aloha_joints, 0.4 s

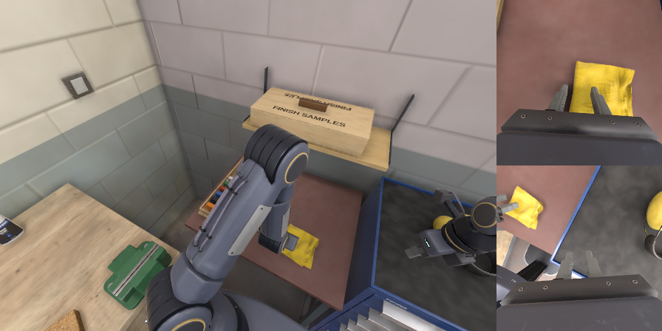R joints 14 14 17 107 -23 54 -21, 439 -234 252, 14 10 -99, 57 -82 0, 24. L joints -31 58 -19 128 17 -31 -1, 435 91 31, 54 -7 -84, -6 -100 5, 44. Torso joints 579. Base. Camera 45 38 775, 62 34 -70, 48 -88 0
[-0.536, 1.004, -0.333, 2.239, 0.299, -0.549, -0.022, 0.40, 0.245, 0.236, 0.301, 1.874, -0.402, 0.945, -0.363, 0.21, 0.579, 0.000, 0.000, 0.000]

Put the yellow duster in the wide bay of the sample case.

[-0.491, 1.061, -0.309, 2.221, 0.268, -0.598, -0.006, 0.40, 0.245, 0.237, 0.301, 1.873, -0.402, 0.946, -0.363, 0.21, 0.579, 0.000, 0.000, 0.000]
